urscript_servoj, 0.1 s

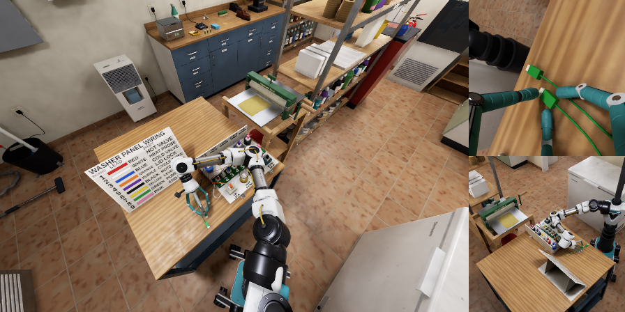R joints 67 67 -49 113 127 -106 93, 404 -243 19, -55 45 -71, 55 -45 -71, 28, tips 0 -19 199, 18 10 199, -18 10 199. Torso joints 196. Base. Head -71 56. Camera 181 -77 902, 18 -53 -83, -95 -32 0
servoj([1.1778, 1.1612, -0.8577, 1.9794, 2.2233, -1.8476, 1.6194])
rq_move(215)
set_thumb([0.000, -0.019, 0.199])
set_index([0.018, 0.010, 0.199])
set_middle([-0.018, 0.010, 0.199])
set_torso([0.196])
set_base([0.000, 0.000, 0.0000])
set_head([-1.2465, 0.9747])

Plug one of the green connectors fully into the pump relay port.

servoj([1.1670, 1.1609, -0.8625, 1.9800, 2.2115, -1.8394, 1.6099])
rq_move(225)
set_thumb([0.000, -0.015, 0.199])
set_index([0.015, 0.009, 0.199])
set_middle([-0.014, 0.008, 0.199])
set_base([0.000, 0.000, -0.0001])
